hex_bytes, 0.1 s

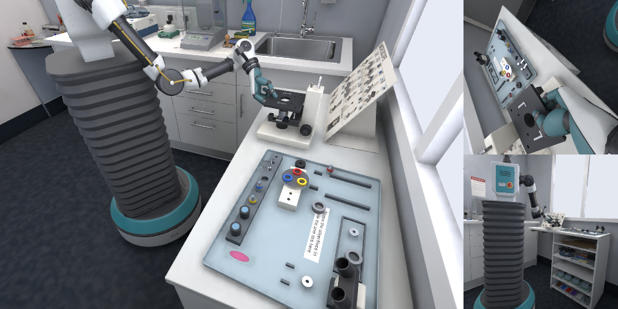R 155 410 810, 85 20 -49, -42 82 -39, 0, tips 27 51 117, 24 69 126, 5 58 120, -10 41 61, -21 40 55. Base. Camera 1382, -2 65 76, 100 3 0

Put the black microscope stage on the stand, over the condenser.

800805801800800800FFF800800800800800800800800800800800800800800800800800800
